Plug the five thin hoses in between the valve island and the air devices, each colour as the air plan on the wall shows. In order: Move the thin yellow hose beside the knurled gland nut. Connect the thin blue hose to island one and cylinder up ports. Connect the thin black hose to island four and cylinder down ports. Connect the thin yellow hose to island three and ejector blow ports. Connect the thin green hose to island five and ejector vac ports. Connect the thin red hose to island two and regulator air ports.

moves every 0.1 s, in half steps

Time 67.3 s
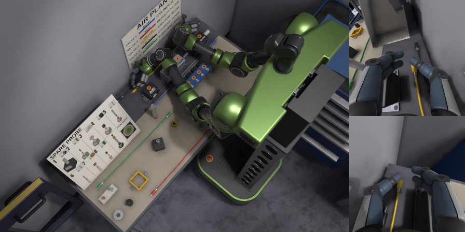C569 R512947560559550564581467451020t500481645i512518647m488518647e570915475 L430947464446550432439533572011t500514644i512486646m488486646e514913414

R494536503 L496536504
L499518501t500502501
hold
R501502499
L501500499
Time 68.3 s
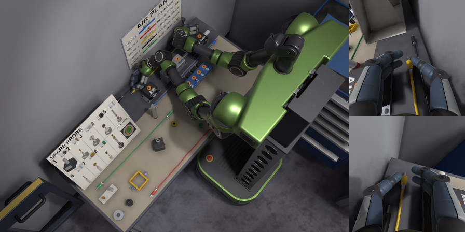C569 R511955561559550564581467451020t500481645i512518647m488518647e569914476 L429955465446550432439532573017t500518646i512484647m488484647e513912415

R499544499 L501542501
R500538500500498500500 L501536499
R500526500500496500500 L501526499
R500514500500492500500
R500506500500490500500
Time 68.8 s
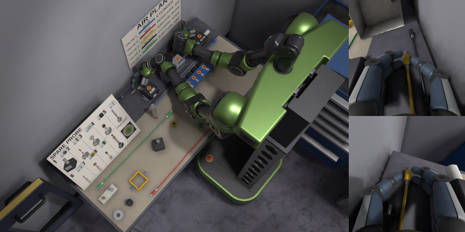C569 R511961561557549566582468453019t500482645i512518647m488518647e569914476 L429961466446550432439533572016t500516645i512484647m488484647e512910417

R500506500499490501500 L503508497501500499500
R499508499499492501500 Lt500502500
R499506499
Rt500496501
Rt500495502 Lt500503501
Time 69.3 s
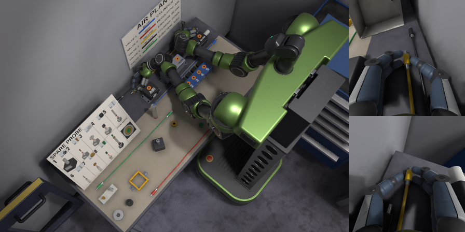C569 R510962561553550568585469457017t500484644i512518647m488518647e571915475 L429961466446550432439532573015t500516645i512484647m488484647e512910417

hold
Rt500494502
Rt500493502 Lt500504502
hold
Rt500500502i500496500m500496500 Lt500499501i500505500m500505500
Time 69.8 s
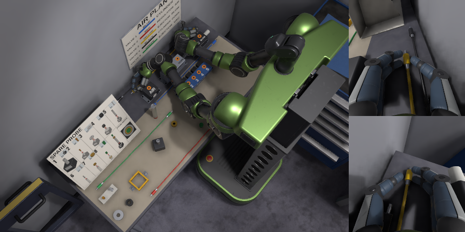C569 R510962561553550568585469457017t500484645i512518647m488518647e571915475 L429961466446550433439532573015t500516645i512484647m488484647e512910417

Rt500502501i500495500m500495500 Lt500496501
Rt500504501i500495500m500495500 Lt500495500i500506500m500506500
R504506499499500499500t500505500i500495500m500495500 Lt500494500i500506500m500506500
Rt500505500i500495500m500499500 Lt500499499i500506499m500501499
Rt500500499i500495500 Li500506500
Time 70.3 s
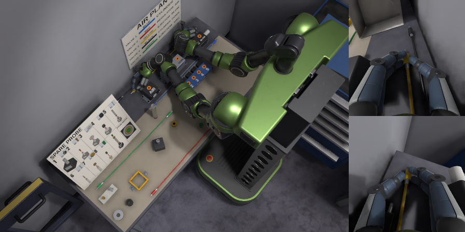C569 R510962561553550569585468457007t500488646i512510647m488514647e571915475 L429962466446550433439532573006t500513646i512493647m488487648e512910417

Ri500495500 Li500505500
Rt500499500i500495500 Li500505500
Rt500507498i500497498m500495498 Li500501500
Rt500516494i500491495m500488496 Lt500491496i500506496m500509497
Rt500523488i500486492m500481492 Lt500482492i500513493m500516494
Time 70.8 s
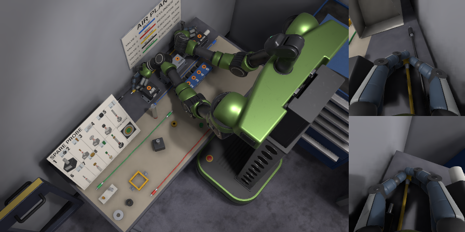C569 R510962561553550569585468457000t500491645i512502644m488515647e571915475 L429962466446550433439532573001t500511644i512499645m488487647e512910417

Rt500522487i500486492m500479490 Lt500476487i500517490m500520490
R506502497i500490495m500477490 Li500513493
R504496496t500519490 L503494497t500480489m500521491
R504486496m500476489 L504484499
R501474496 L504472499
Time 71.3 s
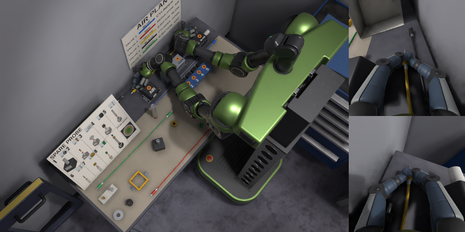C569 R510961561553550568584468457000t500493643i512499642m488516647e571915475 L430961466446550432440533573000t500508643i512504643m488486647e513911417

R500462497t500513494i500496498m500479491 L504460501
R499458496t500507498i500500501m500484494 L504458501
R499460496t500505498i500501500m500485494 L503462500t500486493i500506497m500517493
Rt500506498i500501500 L503474500t500492497i500502499m500513495
R500484497t500507497m500486495 Lt500493498i500501500m500511496
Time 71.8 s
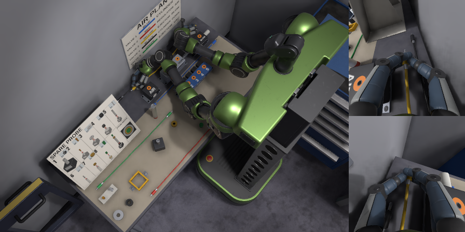C569 R510955560553550568585468457000t500492644i512500643m488515647e572915475 L430954466446550433440533573000t500509644i512503643m488486647e513911416

L501494499t500493497
R501496499
hold
hold
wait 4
R501496499 L501496499
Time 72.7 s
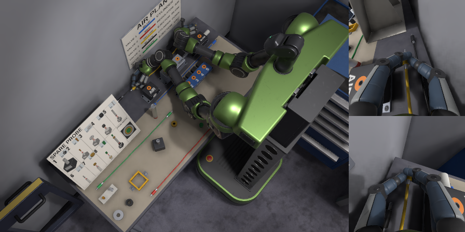C569 R510954560553550568585468457000t500492644i512501643m488515647e571915475 L430954466446550432440533573000t500510644i512502644m488486647e513911416

R501488499e499488501 L501488499e497486503
R501474499e499474501 L501474499e497472503
R501456499e499458501 L501456499e497456503
R501438499m500485494e499448501 L503438497e497448503
R501432499e499444501 L503432497e499444501
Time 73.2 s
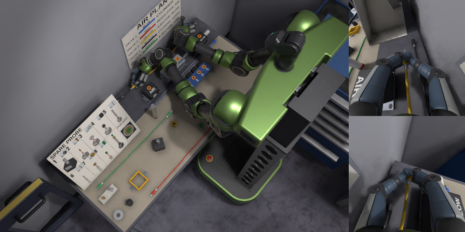C569 R510948561553550568585468457000t500492644i512501643m488515647e572911474 L430948466446550432440533573000t500510644i512502644m488486647e513906416

R501434499e497442503 L503434497e497442503
R501440499e497442503 L501442499e497440503
R501442499e497442503 L501442499e496440504
R501444499e497442503 L501444499e496440504
R501444499e497442503 L501444499e497440503
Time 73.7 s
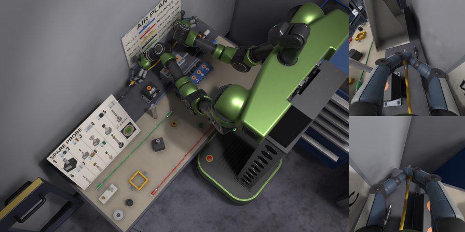C569 R510936561553550568585468457000t500492644i512501643m488515647e572899474 L430936466446550432440533573000t500510644i512502644m488486647e513895416

R501442499t500506498e497442503 L501442499e497440503
R501442499e497442503 L500444497e497440503
R501450499e497442503 L500450497e496440504
R501466499e497452503 L500466497e496450504
R501482499
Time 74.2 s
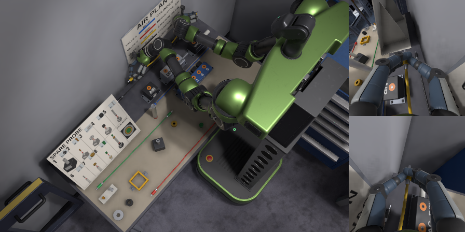C569 R510926561553550568585468457000t500491645i512501643m488515647e572888475 L430926466446550432440533573000t500510644i512502644m488486647e513884416

L501492499
hold
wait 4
Lt500491496
hold
hold
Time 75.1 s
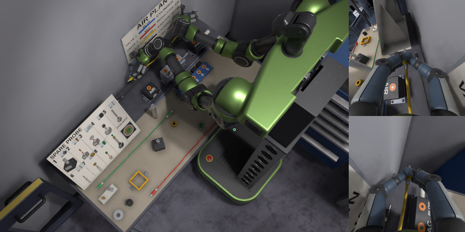C569 R510925561553550568585468457000t500491645i512501643m488515647e572887475 L430925466446550432440533573000t500509644i512502644m488486647e513883416

R513498493 L513498493
R532498484 L532500484500502500500
R561500473 L558502473500504500500
R585500463 L582502463500506500500
R604502454 L600502453499506501500
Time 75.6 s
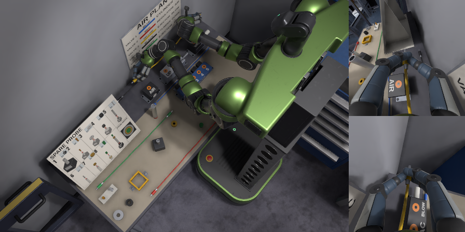C569 R517926557553550568585468458000t500491645i512501643m488515647e579891471 L437925463445550433441533574000t500509644i512502644m488486647e518887410

R617504447 L613504446499506501500
R623506438t500509496i500497499m500483492 L617508438499506501500t500489495i500504497m500513495
R621510434t500512495i500496498m500481491 L617510433t500486493i500506496m500515494
R618512429t500514493i500494497m500480490 L614514427500504500500t500484492i500508496m500517493
R615516423500502497500t500516492i500493496m500478489 L611518422t500482491i500509495m500519492
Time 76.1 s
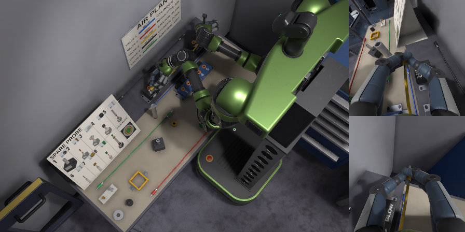C569 R540927546553550568585468458000t500491645i512499643m488514647e602897459 L460927452442550436444532576000t500509643i512503643m488486647e531895392

R613518417t500518491i500492496m500476488 L608522416t500481489i500511494m500521491
R608522413t500519490i500492495m500475487 L606522413t500480489
R604524412i500492496 L603524410m500522490
R604526412 L603526410i500511494
R604528412 L603530410
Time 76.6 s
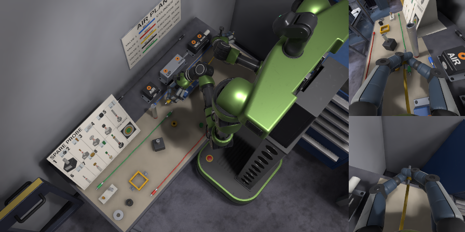C569 R562932529554550568584467457000t500492644i512497642m488514647e625897447 L481932435441550437445532577000t500508643i512504643m488486647e538898371

R603532413 L601534412
R591550422t500516492i500495497m500477488 L591550419
R576572434t500513495i500497499m500479490 L576574432
R558590453t500507498i500502501m500484493 L555592450
R538598470t500506498i500502501m500485493 L534600469
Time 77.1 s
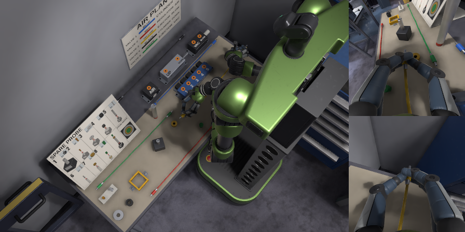C569 R579943514554550568584467457000t500491645i512498643m488514647e644891444 L498943420441550437445532577000t500508643i512504643m488486647e538897357

R523594483t500507497 L518592482
R510582490t500508497 L510580490
R504566496t500509496i500499499 L506566494
R503552497t500508497i500501500m500486494 L503554497
R501536499 L501538499
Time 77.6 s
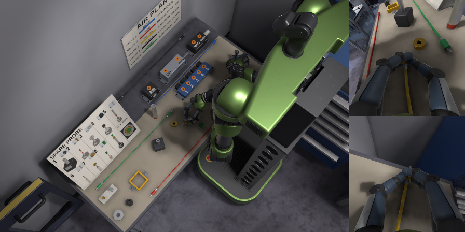C569 R582959512554549568584467457000t500490645i512499643m488514646e643892445 L501959417441549436444533576000t500508643i512504643m488486647e538897358

Lt500484492i500508495m500520491
Lt500490496i500504498m500516494
Lt500494498i500501500m500512496
L501500499
Lt500492497
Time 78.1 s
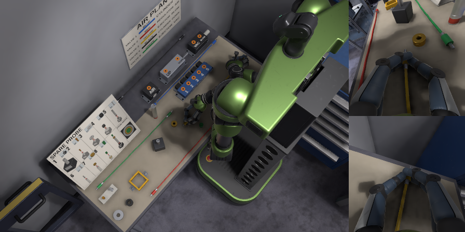C569 R582962512554550568584467457000t500490646i512500643m488514646e642892445 L501962417442550436444533576000t500509644i512503644m488486648e538897359

Rt500506498m500490496 Lt500494498i500502499m500509497
Rt500502499m500497499 Lt500498499i500501499m500503499
Rt500499500i500501500m500501500 Lt500501500i500499500m500499500
Rt500498500i500503500m500502500 Lt500502500i500498500m500498500
Rt500497500i500504501m500503500 Lt500503500i500496500m500497500
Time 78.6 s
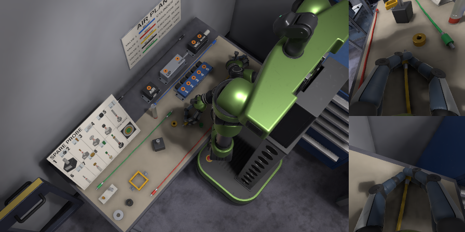C569 R582962512554550568584467457003t500488646i512501643m488516647e642892445 L501962417442550436444533576001t500511644i512502644m488484648e538897359

R501500499t500495500i500506501m500504500 Lt500505500i500494501m500496500
Rt500491500i500514502m500508500 Lt500509501i500482502m500493499
Ri500514503m500504500 Lt500507501i500483502m500497499
Rt500494500i500512502m500501500 Lt500505501i500486502m500500499
Rt500494500m500498500 Lt500504501
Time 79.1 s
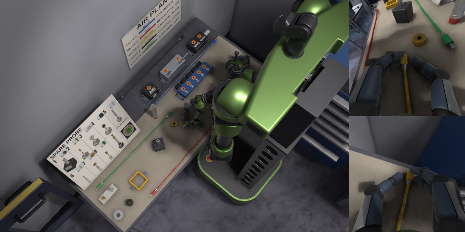C569 R582961512554550568584467457020t500482645i512516646m488522647e642892445 L501962417442550436444533576020t500518645i512484646m488479647e538897359

R499496499 L500496500t500504501
R497480500t500495501 L499480501t500504501i500498500
R493460504t500495501 L493460504500502500500t500504501
R482442510500494500500t500499501 L483442511500506500500t500501500
R466436520500488500500t500502500i500501500 L466436520500512500500
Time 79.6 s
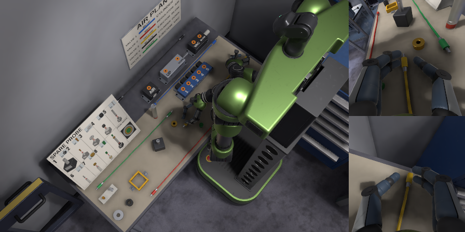C569 R581957512554550568584467458026t500476646i512519646m488520647e643892445 L500957418441550437445533577025t500522646i512480647m488480647e538897358

R441442531500476500500 L444444534500524500500t500499500
R420454544500466500500 L423456547499534501500
R404464552501460501500 L408466556500540503500
R399470554501458501500 L403470559500542503500
R400474556501458501500 L403474559501542501500
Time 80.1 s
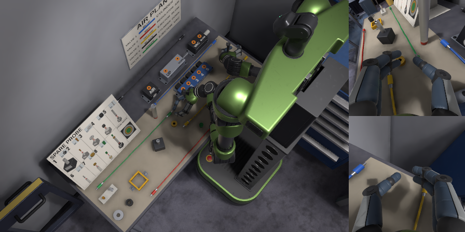C569 R565948521538550578591467476024t500479646i512520646m488520647e639893444 L485948427429550450462533586024t500521646i512480647m488480647e540897356

R404478554501458501500 L406478556501542501500
R411488553500462500500 L408488553501540501500
R418500551500464500500 L413502549501538501500
R428518550500470500500 L422518541501532501500
R441530546501474501500 L432530534501526501500
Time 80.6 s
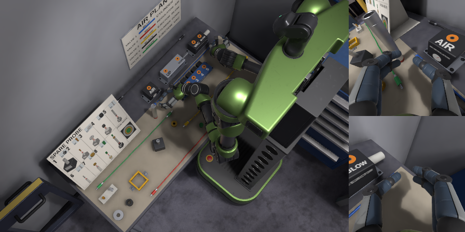C569 R547946532517550585594467501024t500479646i512520646m488520647e629896445 L467946438419550470485533593024t500521646i512480647m488480647e543897359

R455532537500480503500 L446532526500520500500
R468526527500486503500 L459528519500516500500
R482516516 L476518510
R492508506500496500500
hold
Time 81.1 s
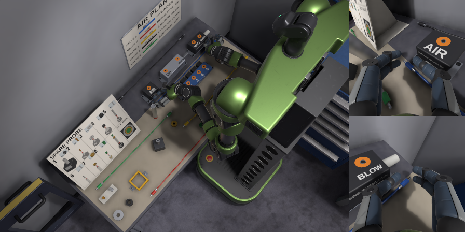C569 R540951538509550586594468509024t500479646i512520646m488520647e623897447 L459951442416550478495533594024t500521646i512480647m488480647e543898362

hold
hold
R501514499500494500500t500499500i500501500m500501500 L500512500501506501500t500501500i500499500m500499500
R501528499500490500500 L499526501501512501500
R501540499500486500500 L499538501500514500500
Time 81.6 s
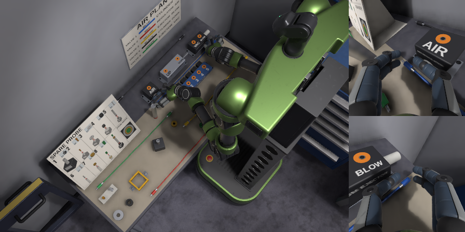C569 R540954537506550586594467513026t500478646i512521646m488521647e623897446 L458954443415550482498532595026t500522646i512480647m488479647e543898362

R500544497500488500500 L499542501500514500500
R500544497 L500540500
R500538497 L500536500500504500500
R501524499499502501500 L501524499500496500500
R503512497499508501500 L503512497501492499500
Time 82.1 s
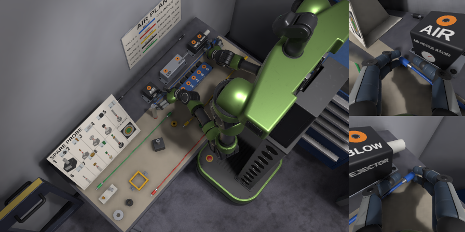C569 R539961537502550587593468516025t500479645i512521646m488521647e622897447 L458961443415550484502533594026t500522646i512479647m488479647e543898363

R504506496500510500500 L504504496500490500500
R507506496500512500500 L504502496500488500500
R507504496500512500500 L504502496500488500500
R507504496499512499500 L504502496500488500500
R507504496499512499500 L504502496500488500500
